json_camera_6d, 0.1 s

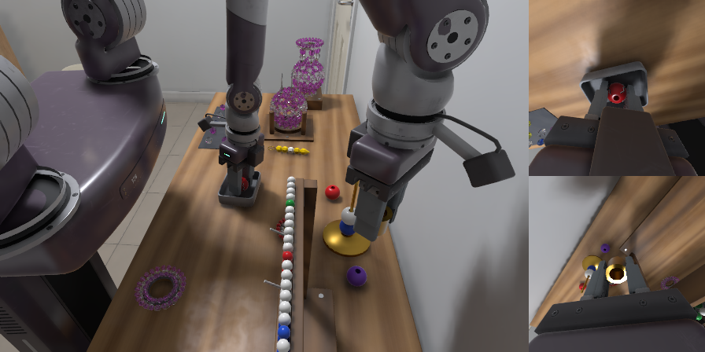R 137 53 404, 2 78 62, -72 44 -54, 31. L -54 18 747, -7 77 63, -58 48 -66, 31. Base. Camera 501, -2 -78 -62
{"right": {"position": [0.137, 0.053, 0.404], "rotation": [0.697, 0.435, -0.570, -0.717, 0.443, -0.538], "gripper": 0.031}, "left": {"position": [-0.054, 0.018, 0.747], "rotation": [0.814, 0.413, -0.408, -0.576, 0.484, -0.659], "gripper": 0.031}, "base": [0.000, 0.000, 0.000]}

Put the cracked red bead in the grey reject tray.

{"right": {"position": [0.137, 0.052, 0.404], "rotation": [0.697, 0.434, -0.571, -0.717, 0.443, -0.538], "gripper": 0.022}, "left": {"position": [-0.054, 0.018, 0.747], "rotation": [0.814, 0.413, -0.408, -0.576, 0.484, -0.659], "gripper": 0.041}, "base": [0.000, 0.000, 0.000]}
